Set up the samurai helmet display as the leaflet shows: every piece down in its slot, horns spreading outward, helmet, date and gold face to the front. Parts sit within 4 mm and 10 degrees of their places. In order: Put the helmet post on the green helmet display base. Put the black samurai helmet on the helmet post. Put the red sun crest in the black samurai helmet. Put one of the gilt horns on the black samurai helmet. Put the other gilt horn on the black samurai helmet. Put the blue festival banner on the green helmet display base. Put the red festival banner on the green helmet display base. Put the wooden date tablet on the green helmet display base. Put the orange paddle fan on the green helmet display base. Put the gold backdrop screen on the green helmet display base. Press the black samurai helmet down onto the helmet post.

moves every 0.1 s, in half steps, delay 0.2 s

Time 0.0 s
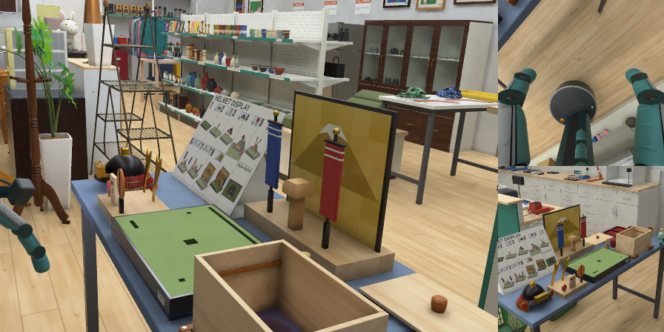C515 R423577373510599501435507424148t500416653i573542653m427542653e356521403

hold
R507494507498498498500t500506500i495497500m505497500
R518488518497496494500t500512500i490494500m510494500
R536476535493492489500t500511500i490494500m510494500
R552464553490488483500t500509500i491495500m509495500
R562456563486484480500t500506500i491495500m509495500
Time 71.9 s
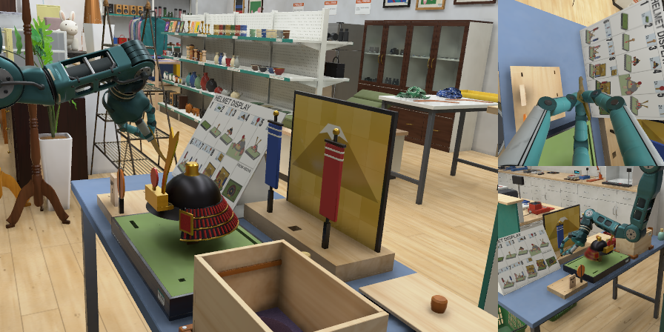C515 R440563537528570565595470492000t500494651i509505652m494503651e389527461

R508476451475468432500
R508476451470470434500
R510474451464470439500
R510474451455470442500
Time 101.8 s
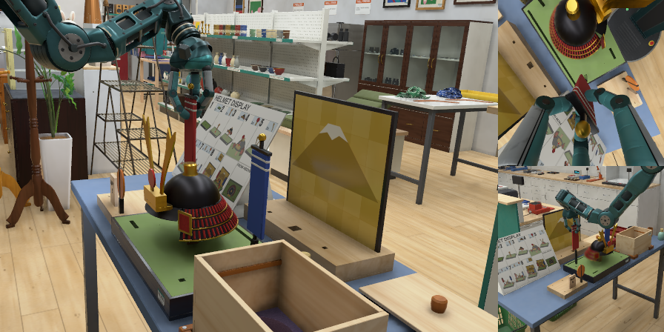C515 R470546514506598483416514553002t500493650i513508652m495503651e409513488

hold
hold
hold
R502508500
R502516498500502502500
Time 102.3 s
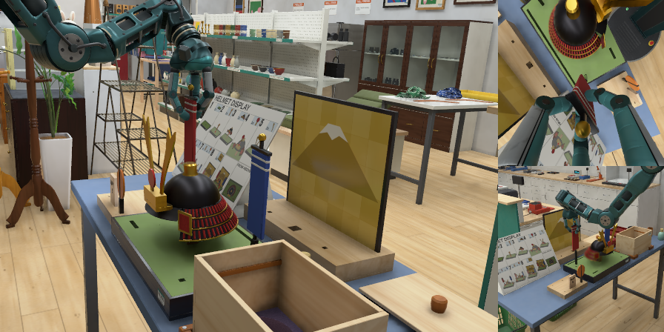C515 R470546514506598483416514553002t500493650i513508652m495503651e409513488

R502518498
R502514500
R500512500
R500510500
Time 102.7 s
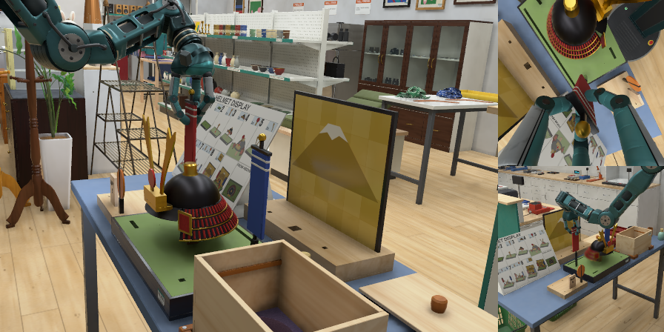C515 R471549514505598483417513553002t500493650i513508652m495503651e409513488

R500506500
hold
hold
R500510500
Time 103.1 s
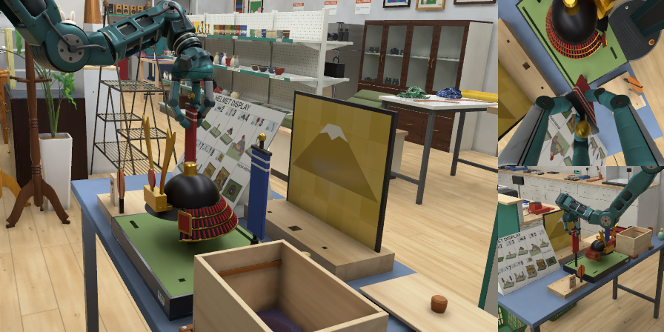C515 R471551514505598483417513553002t500493650i513508652m495503651e409513487

R500522500
R498528500
R500526500
R500522500
R500516500
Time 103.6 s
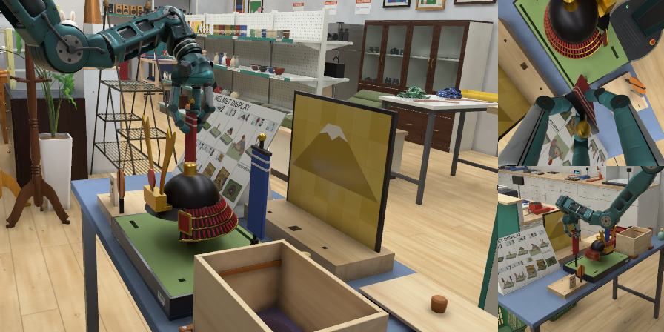C515 R471554514505598483417513554002t500493650i513508652m495503651e408514487

hold
hold
hold
Rt500517489i472484479m524486480
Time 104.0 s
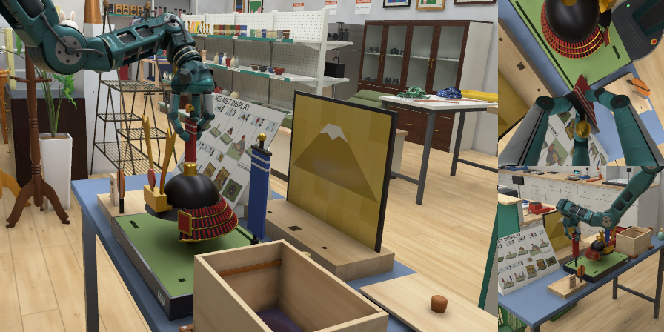C515 R471558514505598483417513553002t500493650i513508652m495503651e408514486

Rt500505496i484491490m510494491
Rt500490501i500500498m493504499
Rt500485502i505503500m486508501
Rt500484503i506503500m485509502
Ri506503501m487507503
Rt500498501i503501501m496502502
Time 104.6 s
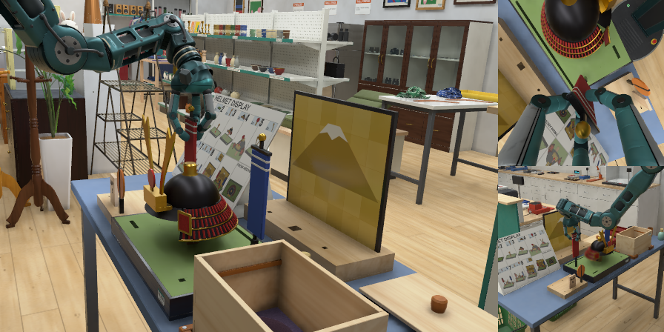C515 R471558514505598483417513553012t500486651i515509651m490506650e408514486

hold
Rt500502500i499500500m502499500
hold
hold
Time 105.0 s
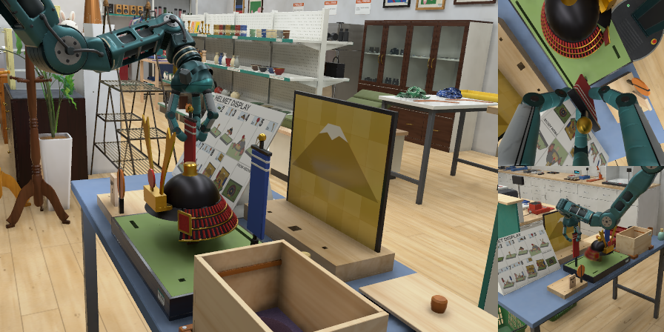C515 R471558514505598483417513553030t500477653i520511653m479512653e408514486

hold
hold
hold
hold
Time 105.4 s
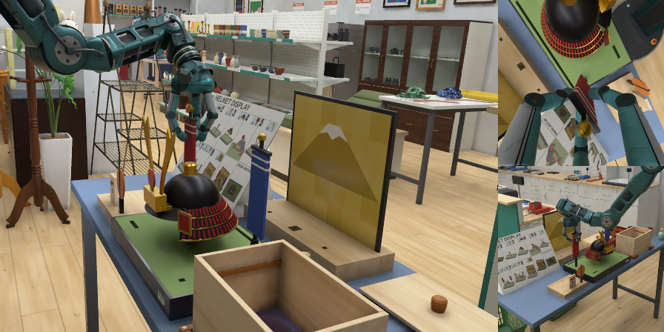C515 R471558514505598483417513553028t500478653i519511652m481511653e408514486

R500482500t500497500i502501500m498501500
R500460500t500492500i507504500m493504500
R500430500
R496408501502498498500t500501500i501500500m499500500
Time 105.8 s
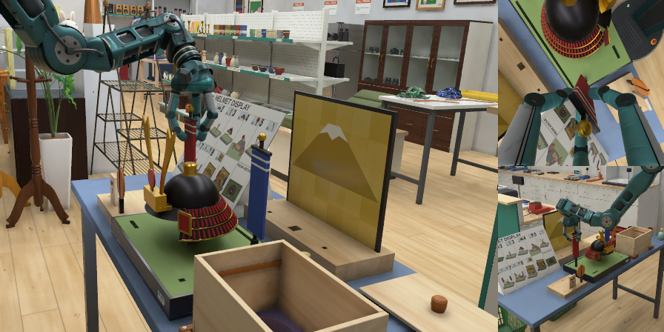C515 R471557514505598483417513553028t500478653i519511652m480511653e408514486

R479400507509488493500t500504500
R454414514518476488500
R423466522528460484500t500501500m502499500
R399520529537448479500
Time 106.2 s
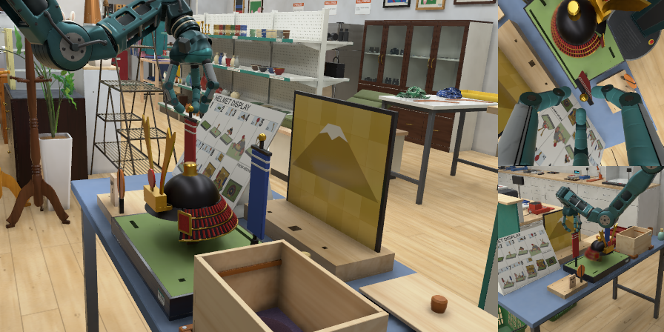C515 R469540515508599487415514551037t500474653i523513652m477514653e409513488

R389554532535442480500
R391564534526444487500
R399572535511444493500
R404578538494446497500
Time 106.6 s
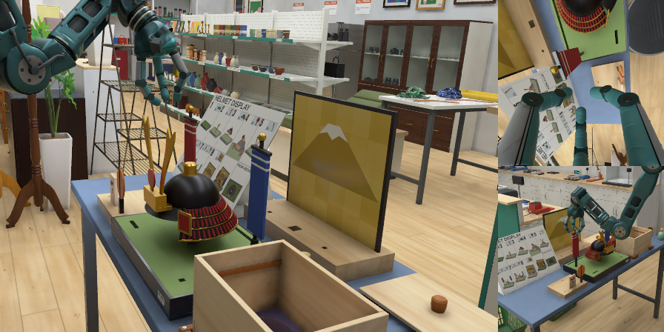C515 R451539522521597514405518524033t500475653i522513652m478513653e391524474

R414578537470450500500
R423576534449456503500
R435576532437460504500
R448580528435466504500
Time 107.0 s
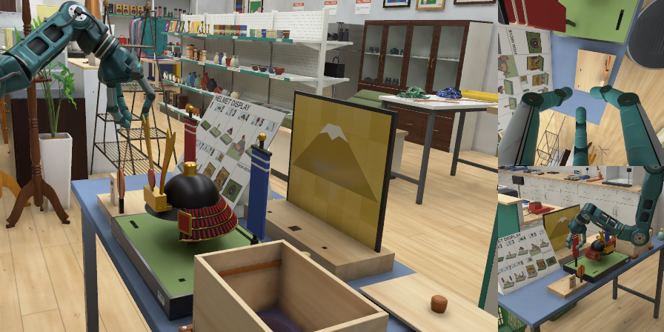C515 R431554529518597517403520486033t500475653i522513652m478512653e379528462

R463584519447474503500
R476586511461482503500
R487570504479490503500
R494548501
